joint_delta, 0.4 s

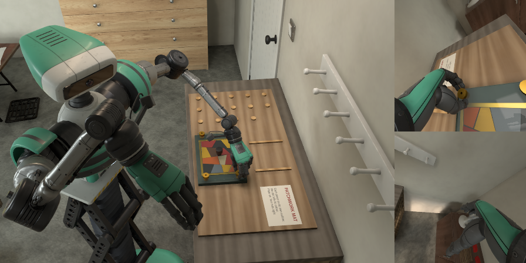R joints 120 43 -66 65 -103 106 -161, 507 -305 691, 0 0 -100, 100 0 0, 96, tips 15 -12 123, 21 106 124, 4 106 125, -13 107 122, -28 104 102. L joints 4 79 -37 97 101 -25 -42, 391 379 62, 2 -1 -100, -81 58 -2, 27, tips 15 -26 125, 24 -68 125, 6 -68 125, -10 -39 64, -22 -40 58. Torso joints 440. Base. Camera 797 -716 1319, -36 66 -66, 89 45 -4

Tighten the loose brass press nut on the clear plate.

R500501500500500500500500 L498506495510482520538497t500497500i500501500m500502500r500499501l501501502 B500500500
